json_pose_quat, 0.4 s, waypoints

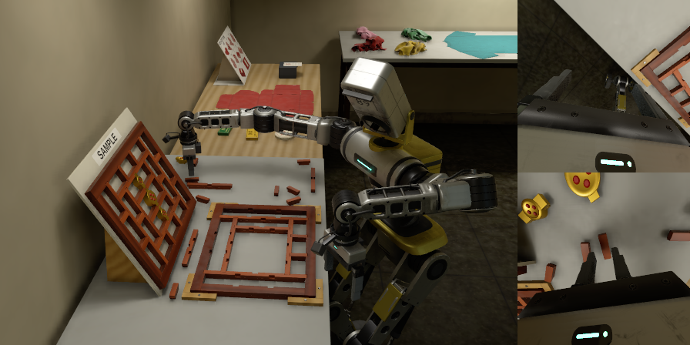R 500 -576 55, 0 0 -100, -31 -95 0, 29. L 412 351 179, 0 0 -100, 0 -100 0, 110. Base. Camera 1000 1195 1028, -36 -80 -48, -91 42 -2
{"right": {"position": [0.500, -0.576, 0.055], "rotation": [0.002, -0.988, 0.157, 0.001], "gripper": 0.029}, "left": {"position": [0.412, 0.351, 0.179], "rotation": [0.000, -1.000, 0.000, 0.000], "gripper": 0.110}, "base": [0.000, 0.000, 0.000]}

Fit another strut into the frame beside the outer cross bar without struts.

{"right": {"position": [0.501, -0.579, 0.016], "rotation": [0.000, -0.988, 0.156, 0.001]}}
